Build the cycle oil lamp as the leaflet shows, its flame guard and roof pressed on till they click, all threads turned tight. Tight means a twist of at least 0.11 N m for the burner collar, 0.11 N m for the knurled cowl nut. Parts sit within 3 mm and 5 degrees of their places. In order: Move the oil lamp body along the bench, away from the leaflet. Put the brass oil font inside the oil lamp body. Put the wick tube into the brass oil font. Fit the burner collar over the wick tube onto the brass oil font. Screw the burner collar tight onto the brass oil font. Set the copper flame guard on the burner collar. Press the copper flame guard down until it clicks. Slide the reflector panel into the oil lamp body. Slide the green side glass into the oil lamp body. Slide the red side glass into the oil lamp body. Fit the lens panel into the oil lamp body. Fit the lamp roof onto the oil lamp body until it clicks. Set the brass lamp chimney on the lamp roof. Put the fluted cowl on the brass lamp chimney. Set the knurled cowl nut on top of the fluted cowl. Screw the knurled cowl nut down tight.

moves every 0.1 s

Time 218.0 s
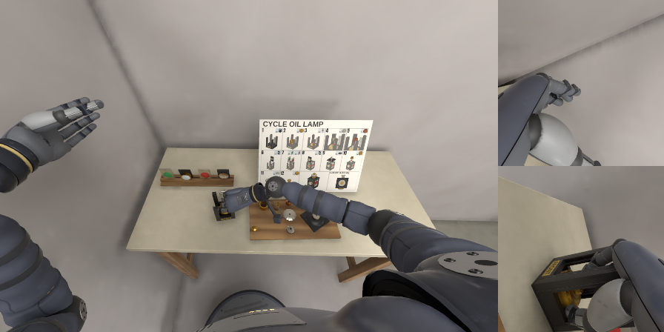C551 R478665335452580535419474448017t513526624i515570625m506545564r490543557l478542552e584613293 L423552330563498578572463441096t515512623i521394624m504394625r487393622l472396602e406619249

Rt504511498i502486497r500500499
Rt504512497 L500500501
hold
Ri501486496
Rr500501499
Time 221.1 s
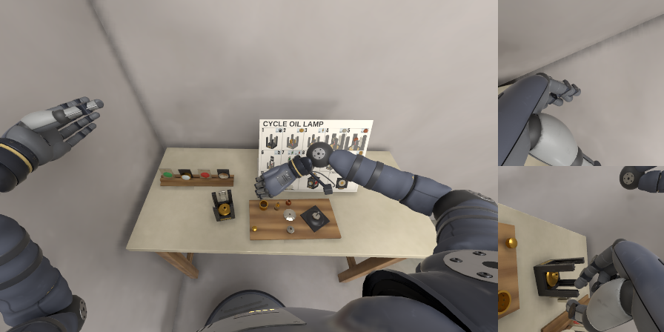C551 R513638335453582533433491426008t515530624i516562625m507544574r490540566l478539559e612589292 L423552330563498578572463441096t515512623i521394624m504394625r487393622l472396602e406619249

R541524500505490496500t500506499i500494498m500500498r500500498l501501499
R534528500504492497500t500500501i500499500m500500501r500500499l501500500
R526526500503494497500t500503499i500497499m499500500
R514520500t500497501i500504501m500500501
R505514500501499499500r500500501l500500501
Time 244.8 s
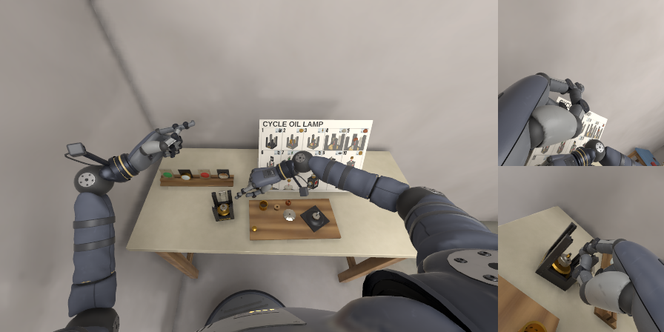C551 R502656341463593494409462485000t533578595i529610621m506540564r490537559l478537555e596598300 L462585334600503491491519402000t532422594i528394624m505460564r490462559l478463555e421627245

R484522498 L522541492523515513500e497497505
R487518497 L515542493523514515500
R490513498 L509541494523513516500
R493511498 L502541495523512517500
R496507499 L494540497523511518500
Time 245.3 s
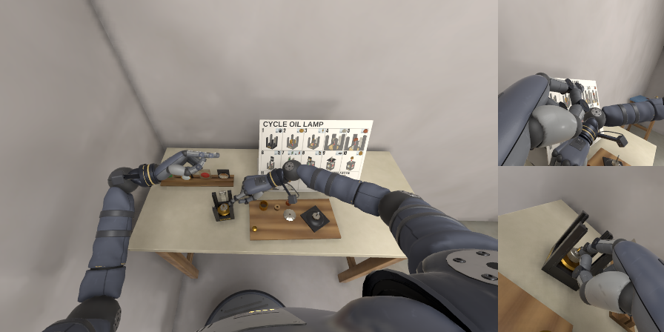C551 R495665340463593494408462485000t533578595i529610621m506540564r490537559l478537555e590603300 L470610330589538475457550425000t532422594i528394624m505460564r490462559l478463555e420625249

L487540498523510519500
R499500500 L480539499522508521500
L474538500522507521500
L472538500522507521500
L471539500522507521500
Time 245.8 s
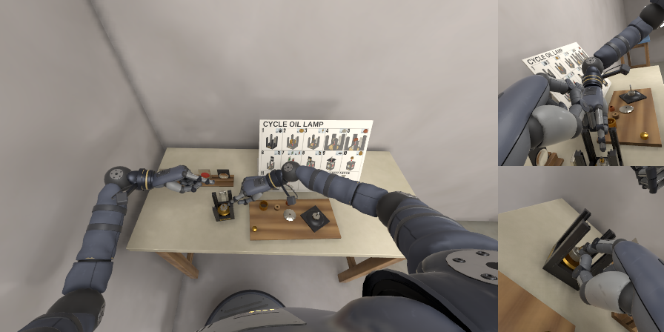C551 R495666340463593494408463485000t533578595i529610621m506540564r490537559l478537555e589604300 L457633330563577487427553457000t532422594i528394624m505460564r490462559l478463555e412621251

L473537500520507520500
L476535500518506518500
L486532501514504514500
L499530501509503509500
L509528502505501504500
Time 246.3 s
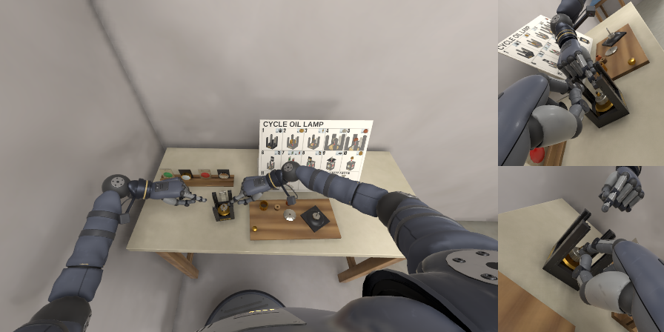C551 R495666340463593494408463485000t533578595i529610621m506540564r490537559l478537555e589604300 L447653331537592507410538478000t532422594i528394624m505460564r490462559l478463555e408620248

L515525504502500501500
L515522504
L512517503
L509513502
L508511501
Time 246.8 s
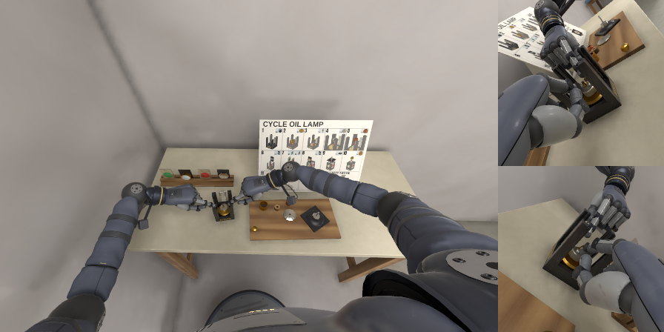C551 R495666340463593494408463485000t533578595i529610621m506540564r490537559l478537555e589604300 L454664333537593509410538479000t532422594i528394624m505460564r490462559l478463555e414622249

L506507501
hold
hold
hold
hold
R494502506 L504501494
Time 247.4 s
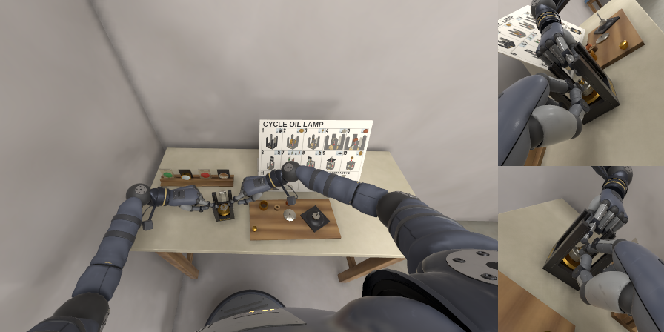C551 R495666340463593494408463485000t533578595i529610621m506540564r490537559l478537555e589604300 L455666333537593509410538479000t532422594i528394624m505460564r490462559l478463555e415623250

R490504511500501500500 L508504490
R492508507 L507509494
R496512500 L503512500
R500509496 L500509504
R504504495 L497504505i500497498
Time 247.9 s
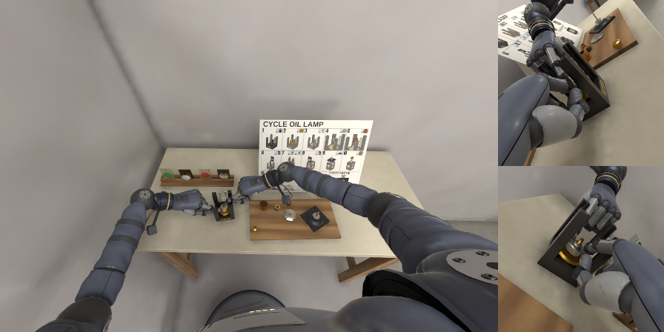C551 R492669343462593494409462486000t533578595i528611621m506540564r490537559l478537555e584606301 L457670331537592509410538479000t532422594i530392623m505460564r490462559l478463555e416624249

R504504493 L497502506499500501500i499497498
R503503492 L498502508i498497498
R501503491 L499502508i498497497
R499503491i503498501 L501502508
R497503491 L503502508i497498496
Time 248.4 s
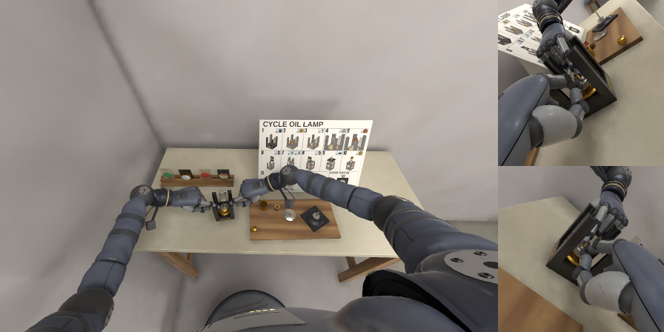C551 R493669340462592495409461487000t533578595i528610621m506540564r490537559l478537555e587606299 L456670335538592508410538480000t532422594i530391621m505460564r490462559l478463555e417622253

R496503492i503499500 L504501507i498498497
R497497495 L503495504i499500498
R500490499 L500488501i500499498
R504488506i499500500e505490507 L495489494i501501501
R506493511i499501500 L493493488i501501503
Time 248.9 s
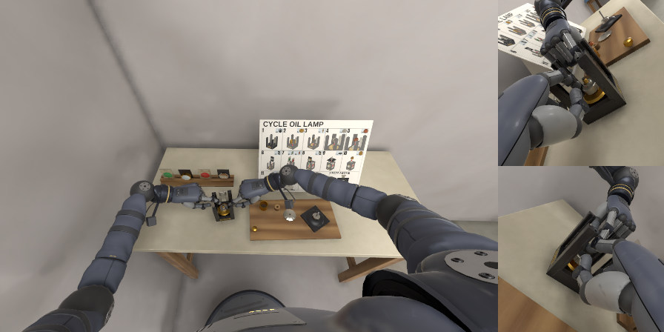C551 R493666338463593494408462486000t533578595i530609621m506540564r490537559l478537555e589604300 L456666335536593508410537479000t532422594i528390618m505460564r490462559l478463555e416622252

R501499514i499501500 L499499486
R493504512i499501500 L507504488i500502502
R492509507 L507510494i500500501
R496512500 L504513500
R501509496 L500509503
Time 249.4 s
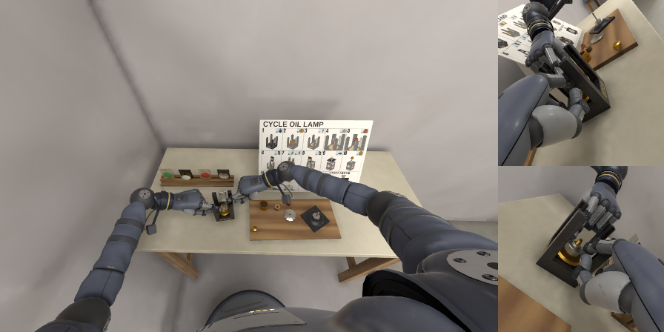C551 R492669343463593494408462486000t533578595i529610621m506540564r490537559l478537555e584606301 L458670331536593508410537479000t532422594i529390622m505460564r490462559l478463555e416624248

R504504495 L497503505
R504503493 L497502506i499500500
R503503492i502498501 L498501508
R501503491i503497501 L499501508
R499503490 L501501509i497501500
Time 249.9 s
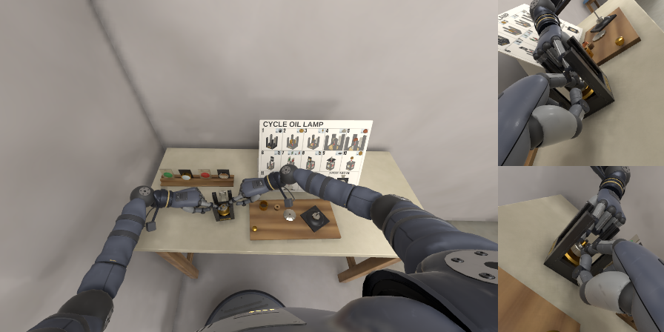C551 R493670341462592495409462487000t533578595i526610621m506540564r490537559l478537555e587606300 L456670334537592508410538480000t532422594i531390621m505460564r490462559l478463555e416623252

R497503490i504498500 L503502508i496500500
R496503492i504499500 L504501507i496500500
R497497495 L503496505
R500490498 L500489502i499499499
R504489505i499501500 L496488495i501499499
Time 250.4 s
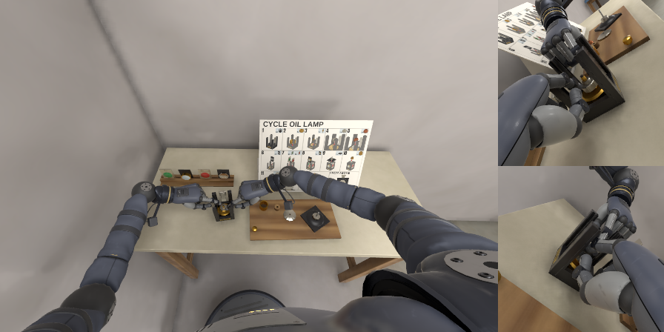C551 R493668337462593494409462486000t533578595i531608622m506540564r490537559l478537555e589605299 L457667336537593508410538479000t532422594i527391621m505460564r490462559l478463555e417622253

R507492510i498501500 L493493488i502499500
R505496508i498501500 L494497491
hold
hold
hold
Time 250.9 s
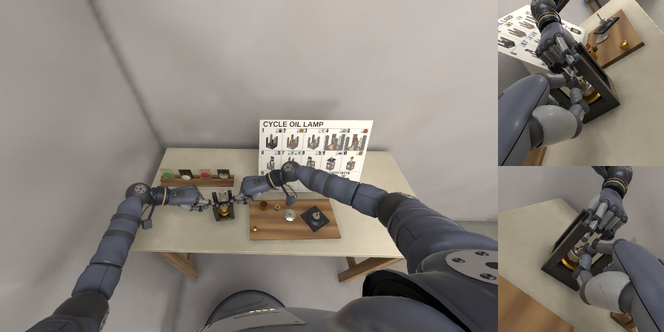C551 R495666340463593494408463486000t533578595i529610621m506540564r490537559l478537555e589604300 L455666333536593508410537479000t532422594i529390621m505460564r490462559l478463555e415622250

R496503506 L506503494501500500500
R491507510500499500500 L510506489
R492510506 L508511493
R496512500e493503502 L503513501
R501509497 L500509504
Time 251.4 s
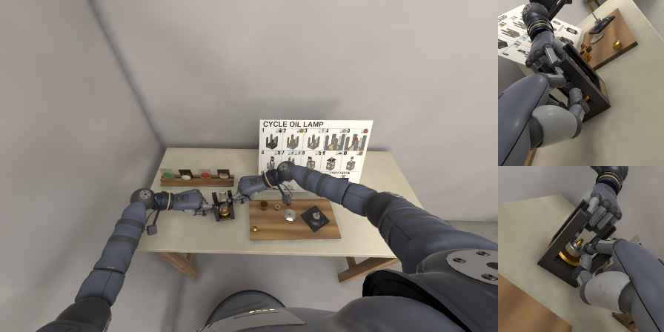C551 R492669343463593494409462485000t533578595i528610621m506540564r490537559l478537555e584606302 L458670331537593509410538479000t532422594i529389621m505460564r490462559l478463555e417624248

R505505495 L498503505i499501500
R504504493 L497502507
R502503492 L497502508500499501500i497503501
R501503491i503497501 L499502508i496502501
R499504490i503497501 L501502509i496503501
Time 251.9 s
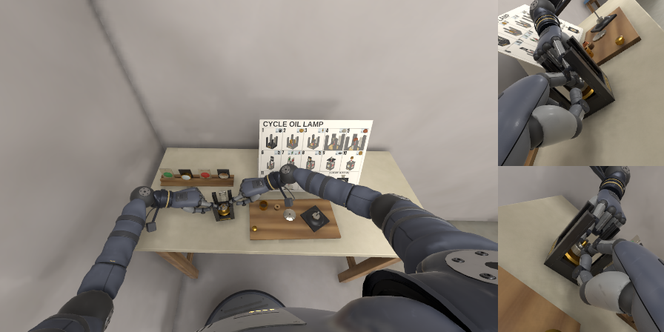C551 R493670341462592494409461486000t533578595i526610621m506540564r490537559l478537555e586606300 L456670334537592509410539480000t532422594i531390621m505460564r490462559l478463555e417623252

R498504491i504498501 L503503509i495502501
R496503492500499498500 L504502507
R497497495i502499500 L502496505i497502501
R499491499 L500490501i499501501
R503489506i499500500 L496489494i501499500
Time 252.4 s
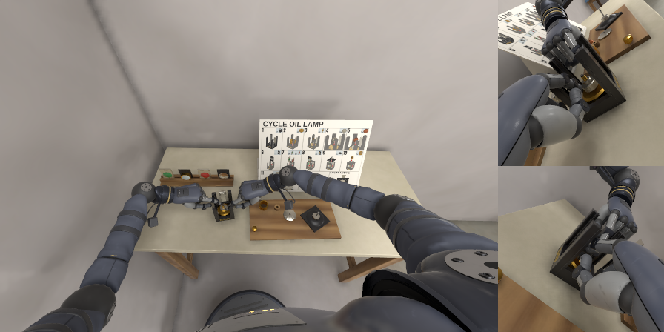C551 R493668337463593494409462485000t533578595i531608622m506540564r490537559l478537555e588605299 L457667336537593509410538479000t532422594i526392622m505460564r490462559l478463555e417622253

R506492511i498501500 L494493487i502498499
R501499513i498501500 L499499486i502499499
R493505512 L507505488i502499500
R492510507 L507510494
R496512500 L503512501
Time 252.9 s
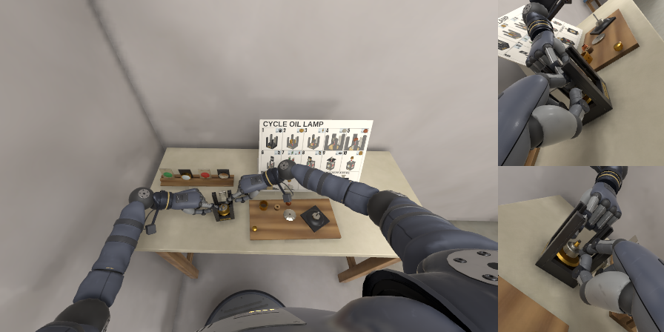C551 R492668343463593494408463485000t533578595i529609622m506540564r490537559l478537555e584605302 L458668331536593509410537479000t532422594i529390621m505460564r490462559l478463555e416624247

R501509495 L499508504
R504505494 L497504505
R504504493 L497503506i498503501
R503504492 L498503507i497503501
R501503491 L499503508i496504501
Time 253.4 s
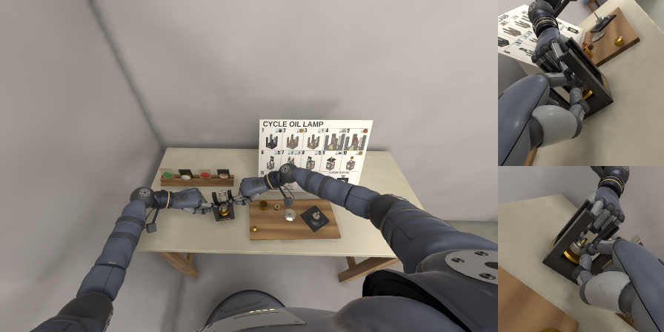C551 R493670342462592494409462486000t533578595i526612621m506540564r490537559l478537555e585606300 L457670333537592509410538480000t532422594i533388620m505460564r490462559l478463555e416623251

R499503490i504497501 L500502509
R498504491 L502502509i495503501
R496503492i504498500e502497502 L503502507i496503501
R497497494 L502496504i497503501
R500490498 L499489501i499504502
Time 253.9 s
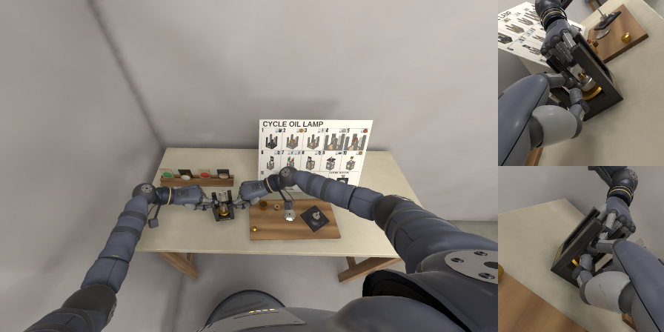C551 R493669337462592494409462486000t533578595i531609621m506540564r490537559l478537555e588605299 L457669336537593509410538479000t532422594i526392621m505460564r490462559l478463555e417622253

R503489506i500500501 L495489495i501500501
R506493512i498501500 L494493488i502498500
R501499513i498501500 L500499486i502498499
R493504512 L507504488
R492509507 L507510494
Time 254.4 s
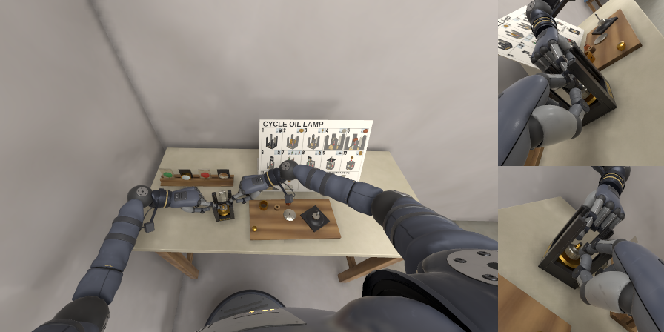C551 R493667343463593494408463485000t533578595i529610621m506540564r490537559l478537555e585604302 L457667331536593509410537479000t532422594i528391622m505460564r490462559l478463555e415624248

R496512500 L504513500i501499500
R501509496 L500509504
R504505494 L497503505
R504504493 L497502506
R503503492 L498502508i497502501
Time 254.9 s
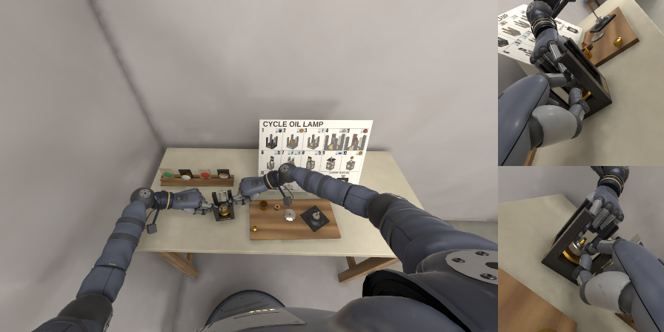C551 R493670342462592494409462486000t533578595i527612621m506540564r490537559l478537555e585606301 L457670333537592509410538480000t532422594i531389621m505460564r490462559l478463555e416623250

R501503491i503497501 L499502508
R499503490 L501502508i496501500
R497504491i504498501 L503503508i497501500
R496503492 L503501507i498501500
R497497495 L502495504
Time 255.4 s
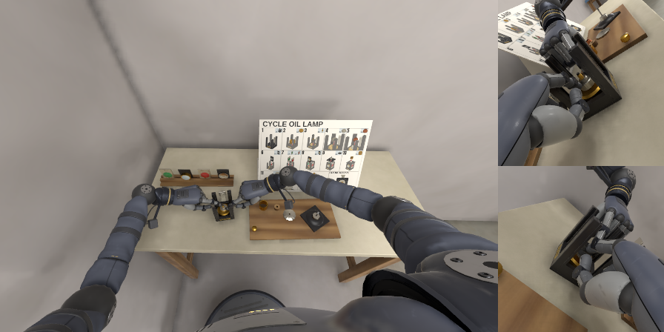C551 R493670338462592494409461486000t533578595i530610622m506540564r490537559l478537555e587607299 L457670336537592509410538479000t532422594i527390621m505460564r490462559l478463555e417622254

R500490498 L499489501
R504489505i499499500 L495489494i501500500
R507492510i498501499e502492507 L493493489
R505496508 L495497492i501499500
L499499497i501499500
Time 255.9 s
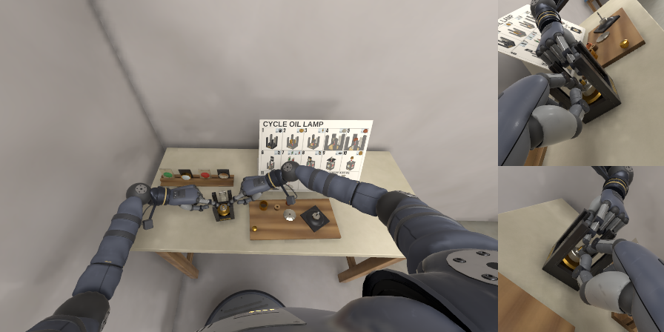C551 R495666341463593494408463485000t533578595i529609621m506540564r490537559l478537555e589603301 L455666334536593509410537479000t532422594i528390621m505460564r490462559l478463555e415623250

hold
R500500501
R499500501 L500500499
R495503506 L504503494
R491506510500499500500 L507506489500499500500
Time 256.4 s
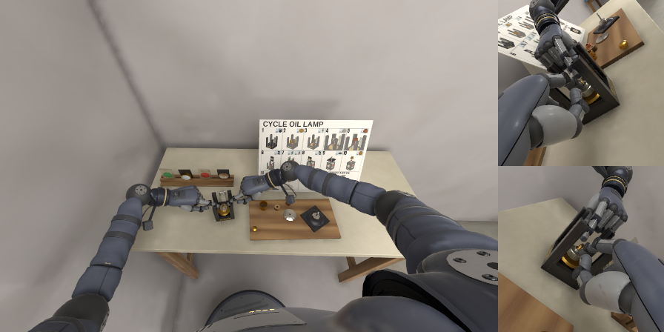C551 R494667342463593494408463485000t533578595i529610621m506540564r490537559l478537555e587604301 L456666332536593509410537479000t532422594i529390621m505460564r490462559l478463555e415623249

R491509506 L506511493
R496512500 L503513500
R501510496 L500509504
R504505495 L497503505
R504504493 L497502507i498502501
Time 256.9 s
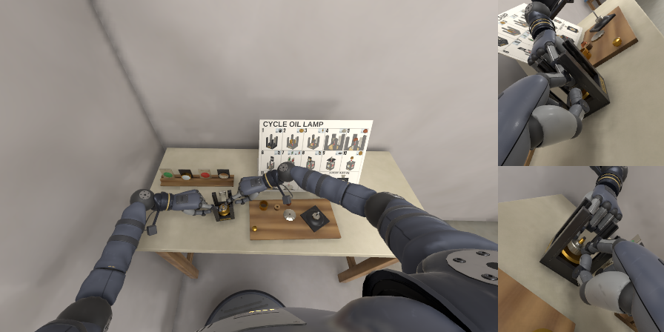C551 R492670343462592494409462485000t533578595i527612620m506540564r490537559l478537555e583606302 L457670332537593509410538479000t532422594i531388621m505460564r490462559l478463555e416624249

R502503492i503498501 L498502508i497503501
R501503491i503497502 L499502508
R499504490i504497502 L501502508499499501500i496503501
R497504490 L503502509i495502501
R495504491i505499500 L504502508
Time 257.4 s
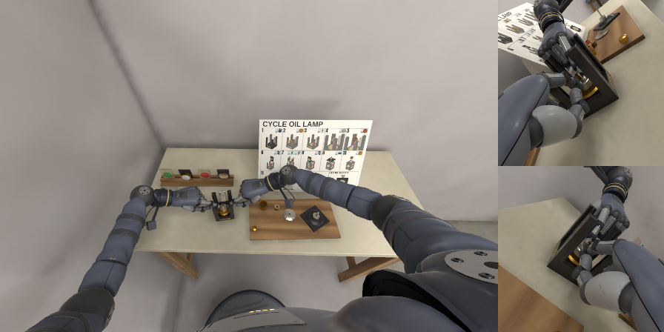C551 R493670340461592493409461485000t533578595i529609622m506540564r490537559l478537555e586606300 L456670336538592509410539479000t532422594i529391621m505460564r490462559l478463555e416622253

R496498494 L502497505i497501501
R499490498i501500500 L499490501i500501501
R504489505i499500500 L496488494i501500500
R506493511i498501500 L494493487i502499499
R500499514i497501500 L500499485i502499499
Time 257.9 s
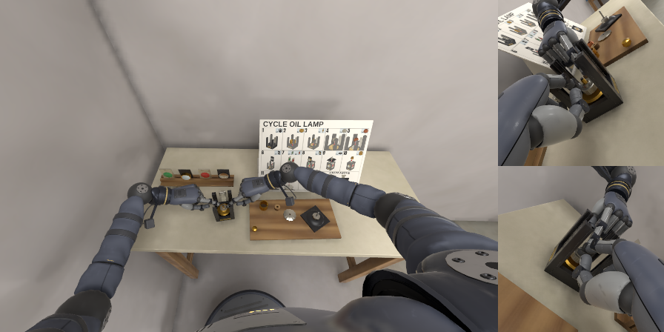C551 R494666340463593494409463485000t533578595i530609622m506540564r490537559l478537555e588604300 L455666334536593509410537478000t532422594i527391622m505460564r490462559l478463555e415623250

R492504513 L507504488
R492509506 L507510494
R497512500e494503501 L503513501
R502509496i500501499 L500509504
R504504495i501501499 L498503505
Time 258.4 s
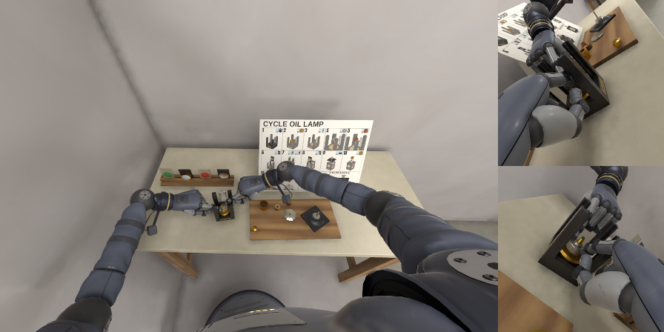C551 R492670343463593494409462485000t533578595i527612621m506540564r490537559l478537555e583606302 L457670331537593509410538478000t532422594i530389621m505460564r490462559l478463555e416624248

R503504493i502499500 L497502506
R502503492i502497501 L497502508
R501503491i503496501 L499502508i497502501
R499503491 L501502508
R497503491i503497501 L502502508i497502502
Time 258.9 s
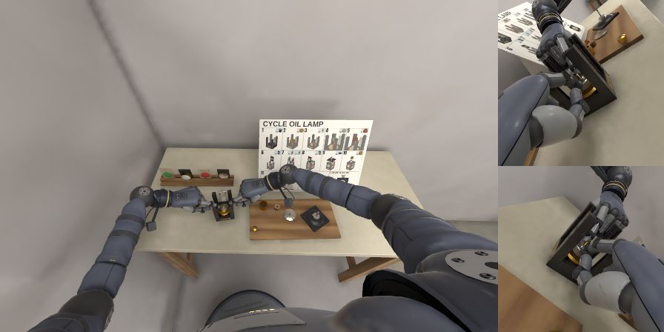C551 R493670340462592494409461485000t533578595i528610621m506540564r490537559l478537555e586606300 L456670335537592509410538479000t532422594i529390621m505460564r490462559l478463555e417623252

R497503492i502497501 L503501507
R498497495 L502495504i499502501
R500490498 L500489501i500500501
R504489505 L496489495i501500500
R506493511i499502500 L494493488i501499499
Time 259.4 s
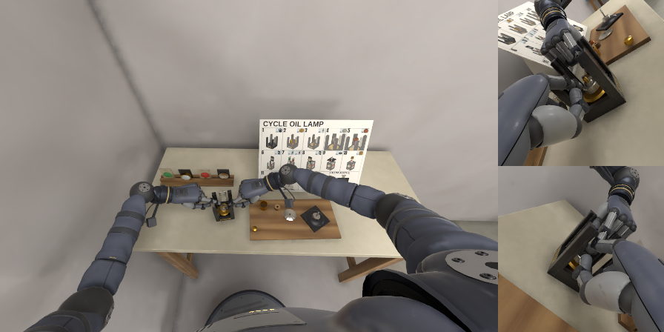C551 R493667339463593494409462485000t533578595i530607622m506540564r490537559l478537555e588604300 L456667335536593509410537478000t532422594i528390622m505460564r490462559l478463555e416622252

R500499514 L499499485i501500499
R492504513i499502500 L507505487
R492509506 L507510494
R497512500 L504512501
R502510496 L500509504
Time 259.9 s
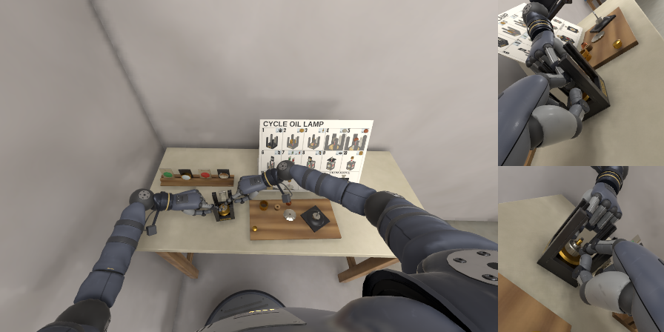C551 R492670343463593493409463485000t533578595i529611621m506540564r490537559l478537555e583606302 L458670331536593509410537478000t532422594i529390621m505460564r490462559l478463555e416624247

R503505494i500500499 L497503505
R503503493i501498500 L497502507
R502503492e506497499 L498502508
R501503492i503497501 L499502508i497502501
R500503491 L501502508i496502501
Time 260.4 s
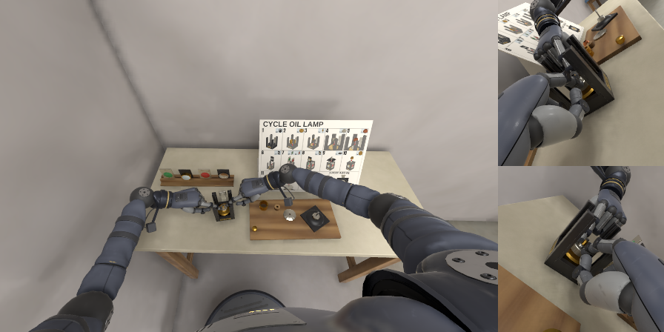C551 R493670341462592494409462485000t533578595i527611621m506540564r490537559l478537555e585606301 L456670334537592509410538479000t532422594i531390621m505460564r490462559l478463555e417623251

R498504490i504497501 L502502508
R496503492i503497501 L503501507i496501500
R497497495 L502495505
R500490498 L500489502
R504489506i499500501 L496489495i501499500
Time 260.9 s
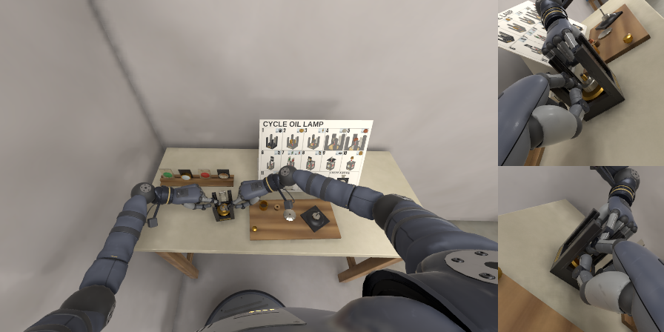C551 R493668337463593493409462485000t533578595i531607622m506540564r490537559l478537555e588605299 L457668336537593509410538478000t532422594i526391621m505460564r490462559l478463555e417622253

R507492511i498502500 L493493488i502499500
R505496507 L495497491
Ri499501499 Li501500500
hold
Ri500501500
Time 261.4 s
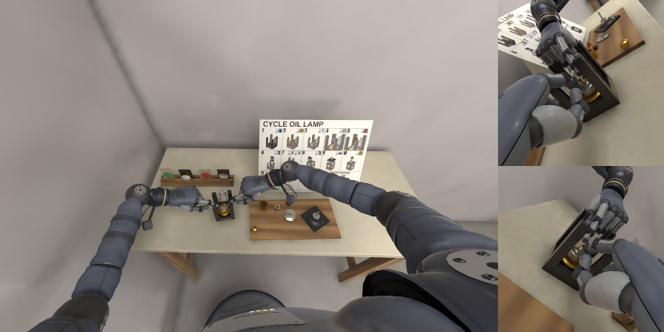C551 R494666341463593493409463485000t533578595i529609621m506540564r490537559l478537555e588604301 L455666333536593509410537478000t532422594i528390621m505460564r490462559l478463555e415623249

R499501501i500501500 L501500499
R495503506 L505502494
R491506510 L508506489
R492510506 L507511493
R496512499 L503512500
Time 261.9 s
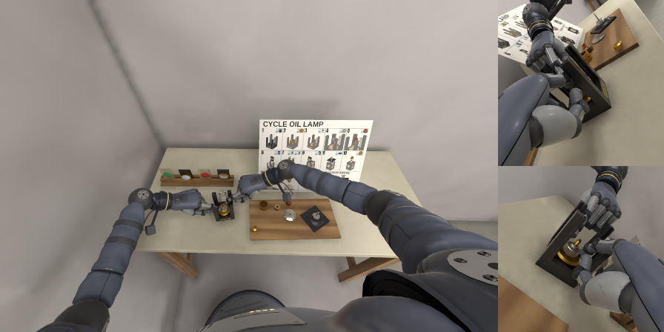C551 R492669344463593493409463484000t533578595i529610621m506540564r490537559l478537555e583605302 L457669330536593509410537478000t532422594i528390621m505460564r490462559l478463555e416624247

R501509496 L500509504
R504505495 L497504505
R504504493i502498501 L497503507500500500500
R502503492i503497501 L498502508
R501503491i503496501 L499502508i496502501
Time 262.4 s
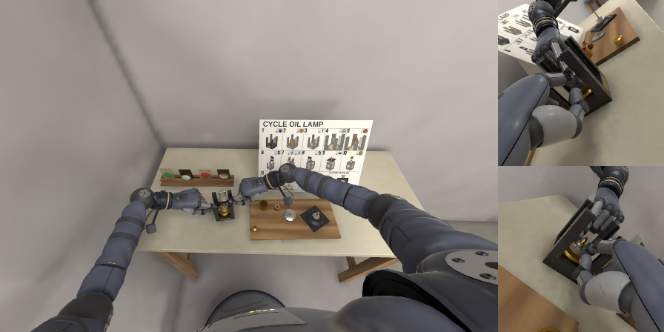C551 R493670342462592494409462486000t533578595i526611621m506540564r490537559l478537555e585606300 L456671333538592509410539479000t532422594i532389621m505460564r490462559l478463555e417623250

R499504490 L500502509i496502501
R497505490i504498501 L502502509i496502501
R496504491i505498501 L504501507i495501501
R496498494 L503496505
R499491498501500498500e508491505 L500490501
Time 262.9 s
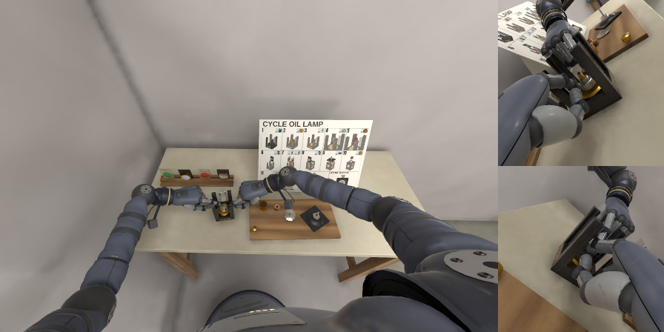C551 R492670338462592493409461485000t533578595i531608622m506540564r490537559l478537555e586607299 L457670336538592508410538479000t532422594i526391622m505460564r490462559l478463555e417622253

R504489505 L496488494i501500500
R506492511i498502500 L494493487i502499499
R500499513i498502499 L500499486i502499499
R493504513 L507504488
R492510507 L507510494
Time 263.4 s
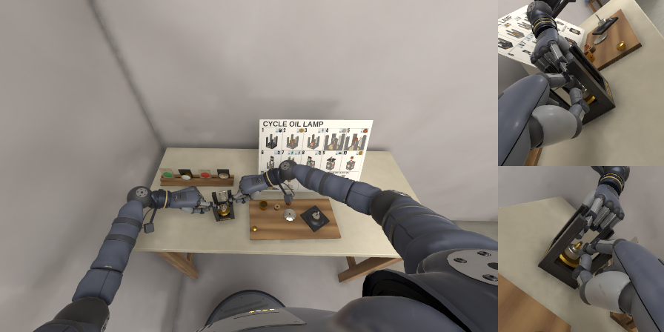C551 R492667343463593494409462485000t533578595i529609621m506540564r490537559l478537555e585605302 L457667331537593509410538478000t532422594i528390621m505460564r490462559l478463555e415624247

R496513500 L503513500i501500500
R501509496 L500509504
R504505494i499499501 L497503505
R504504493 L496502506i498501501
R503503492i502497502 L497502508
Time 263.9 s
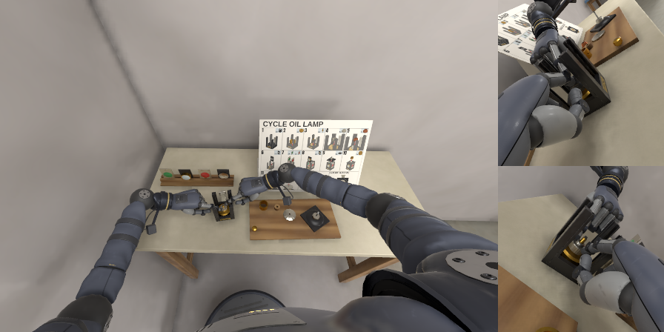C551 R493670342462592494409462485000t533578595i527613620m506540564r490537559l478537555e584606301 L456670332537592509410538479000t532422594i531389621m505460564r490462559l478463555e416623250

R501503491i503496502 L499502508i497502501
R499503491 L501502508i497503501
R497504491i503497501 L502502508i497502501
R496503492i503498500 L503501507
R496497494i502499500 L502495505
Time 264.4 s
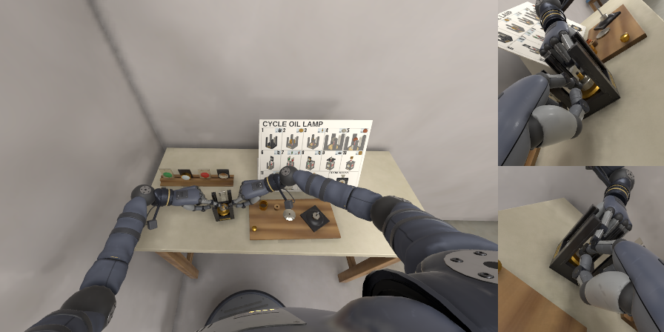C551 R493670339461592494409461485000t533578595i530609622m506540564r490537559l478537555e586607299 L456670336538592509410539479000t532422594i528390622m505460564r490462559l478463555e417622253

R498491497i501499500 L500489501
R504490505 L495489494
R507492511i499501500 L493493489i501499499
R505496508 L495496492
Ri498501500 L499499497
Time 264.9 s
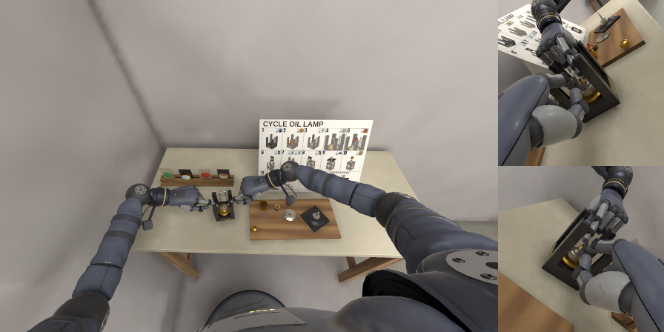C551 R494666341463593494409462485000t533578595i530609622m506540564r490537559l478537555e588604301 L455666333537593509410538478000t532422594i528391621m505460564r490462559l478463555e415623250

hold
R500500500
R499500500 L501500499
R495502505 L505502494
R491505509 L508506490500500501500
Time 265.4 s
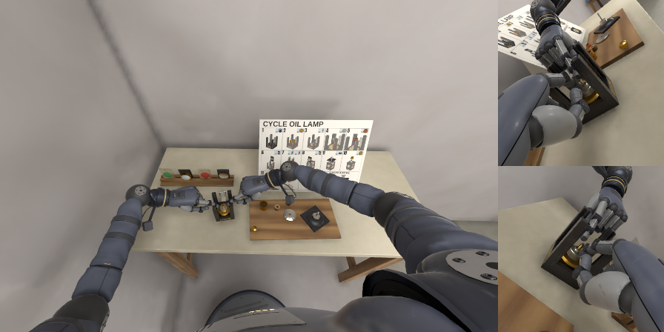C551 R493667342463593494409462485000t533578595i528610622m506540564r490537559l478537555e586605301 L456666332537593509410538478000t532422594i528390621m505460564r490462559l478463555e415623249

R493509505 L507511494
R497511500e493502502 L503513500
R501509497 L500509503
R503504495i501500500 L497503505
R504504493 L497502507
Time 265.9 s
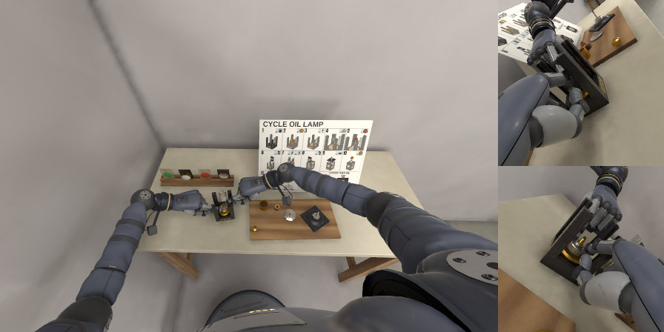C551 R492670343462592494409462485000t533578595i527612621m506540564r490537559l478537555e584606302 L457671331537593509410538479000t532422594i530388620m505460564r490462559l478463555e416624249

R503503492i503499500 L497502508
R501503491 L499502508i497502501
R499503490i504498500 L501502508i497502502
R497503490 L502502508i497502502
R496503492 L503502507i497502501
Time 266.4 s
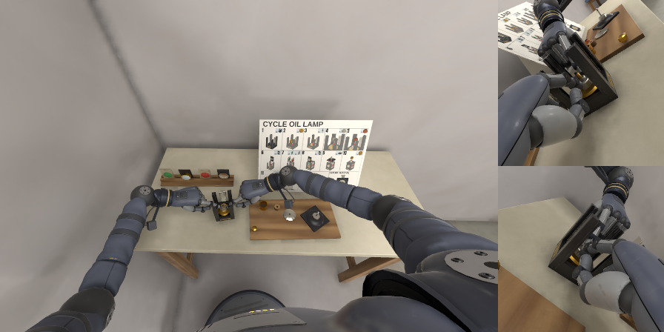C551 R493670339462592494409461485000t533578595i528609621m506540564r490537559l478537555e586606300 L456670335537592509410538479000t532422594i530390622m505460564r490462559l478463555e417622253

R497497494500499498500i503499500 L503496505i497500500
R499491498 L501490502
R504489506i500501500 L497489495
R506493511i498502500 L494493488i501500500
R502498511 L498499487
